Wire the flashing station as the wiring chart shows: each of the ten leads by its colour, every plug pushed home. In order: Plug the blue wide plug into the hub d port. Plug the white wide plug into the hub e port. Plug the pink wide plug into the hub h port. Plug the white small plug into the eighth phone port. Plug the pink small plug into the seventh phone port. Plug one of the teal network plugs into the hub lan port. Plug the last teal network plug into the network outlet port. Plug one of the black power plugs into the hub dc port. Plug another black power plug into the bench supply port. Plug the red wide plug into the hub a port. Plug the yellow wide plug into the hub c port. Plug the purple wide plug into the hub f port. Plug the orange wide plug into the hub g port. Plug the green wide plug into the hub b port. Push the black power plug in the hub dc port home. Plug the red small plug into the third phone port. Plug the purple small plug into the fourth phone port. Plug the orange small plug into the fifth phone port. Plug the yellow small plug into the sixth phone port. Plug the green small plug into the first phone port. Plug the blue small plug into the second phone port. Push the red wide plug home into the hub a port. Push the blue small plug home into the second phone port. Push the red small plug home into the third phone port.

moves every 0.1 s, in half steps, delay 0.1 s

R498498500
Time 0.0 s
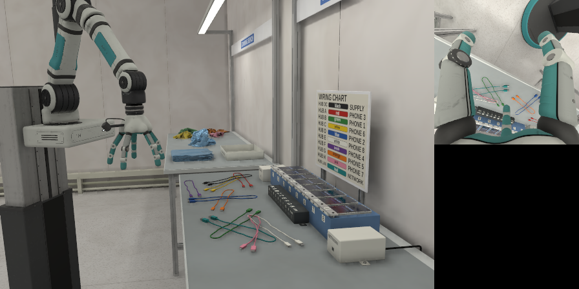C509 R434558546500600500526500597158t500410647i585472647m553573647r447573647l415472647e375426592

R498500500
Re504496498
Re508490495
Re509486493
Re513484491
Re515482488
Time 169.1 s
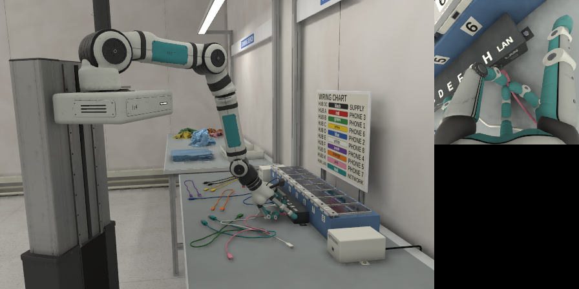C509 R558623590561579508422562489007t500488633i604466637m507509633r492509632l387464629e494477563

R504498498r522495484
R504496498500500500500r522495484
hold
hold
R498498498
R494498497
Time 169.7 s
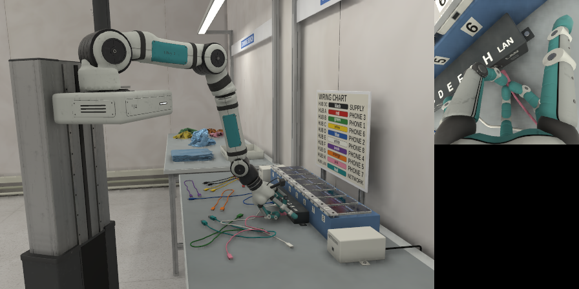C509 R558623590561579508422562489008t500489632i604466637m507509633r492509633l387464629e494478563

R494500497
R496502496m477498484
R500502498t500499500
Rr523495483
R502498498
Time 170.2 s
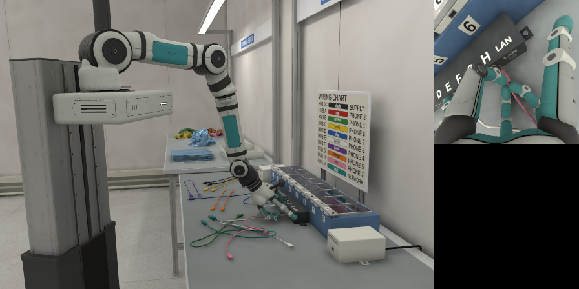C509 R558624590561579508422562489008t500489632i604466637m507509633r492509633l387464629e494478563

R502496498r523496484
R504496500t500500501m478499485
hold
hold
Rm477498485
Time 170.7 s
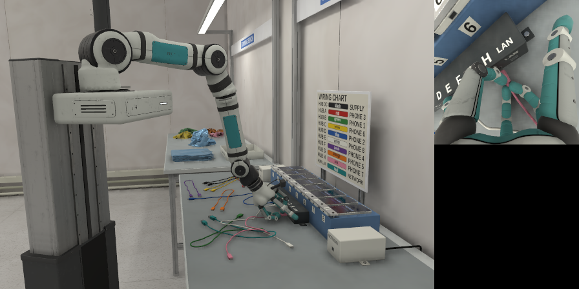C509 R559624590561579508422562489008t500488632i604466637m507510632r493510632l387464629e494478563

Rr523495484
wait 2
R504496500502500498500
R504496500504500496500
R506494499503500494500
R508492499505500491500
R510490501507500491500
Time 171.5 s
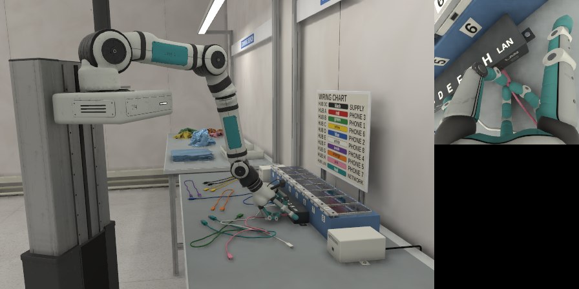C509 R559624590563577510423563490009t500488633i604466637m507510632r493510633l387464629e494479562

R510492501507500491500
R512490501505502493500
R512490503503502494500m476495484r523493483
R512490503503500494500r523492483
hold
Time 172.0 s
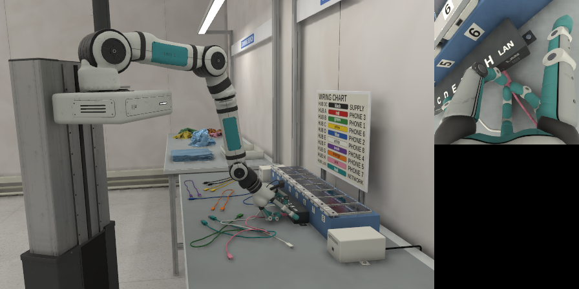C509 R560623590566574512427567493011t500488633i604466637m507512633r493512633l387464629e494480562

Rm476494484r523491483
Rm476493483r523490482
Rt500498500m478494484r522492483
hold
Rr521492482
R514492503500500498500m478494483
R518492504r521491482
R520490504500502496500
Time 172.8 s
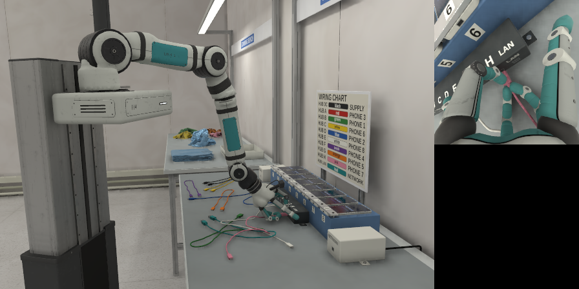C509 R560623590567573513427568492012t500486633i604466637m507512633r493512633l387464629e495480562

R517490504m479494484
R518488504500500496500r521491483
R522490504
Rr520491483
hold
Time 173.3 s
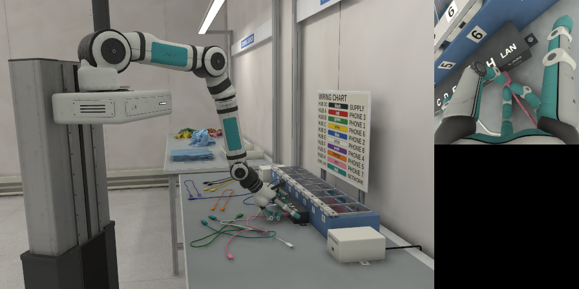C509 R561623590567574512427568492013t500486633i604466637m507512632r492513632l387464629e495480562

Rr520490484
Rm480493485
hold
R521490506m480492485
Rr520489484
R523492506m480492486
R523492506500500496500
R525492506r520489485
Rm481491487
